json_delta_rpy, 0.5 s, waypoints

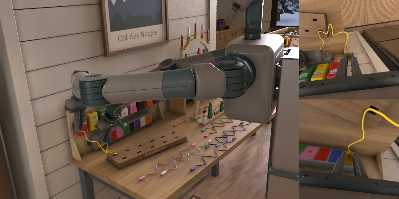R 783 63 61, 48 -11 -87, 22 98 0, 26. L 758 248 213, 25 -5 -97, 21 98 0, 11. Base. Camera -190 1199 784, 48 -82 -32, -87 -49 -5

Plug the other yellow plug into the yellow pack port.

{"right": {"position": {"x": -30.1, "y": 2.3, "z": 49.6}, "rotation": {"roll": 0.2, "pitch": -0.5, "yaw": -0.5}}, "left": {"position": {"x": 10.3, "y": -3.5, "z": -3.9}, "rotation": {"roll": -0.1, "pitch": -0.1, "yaw": -3.7}, "grip": 0.00}, "base": {"forward": -0.1, "left": 0.0, "turn_left": 0.0}}
